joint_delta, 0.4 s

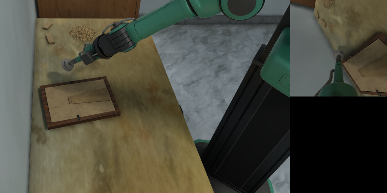R joints 71 46 73 15 -78 8 -4, 241 -652 72, 9 -70 -71, -9 70 -71, 40. Torso joints 713. Camera 781 -117 732, -64 -28 -72, -53 84 14

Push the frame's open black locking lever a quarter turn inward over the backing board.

R489576482457401506607500 T499
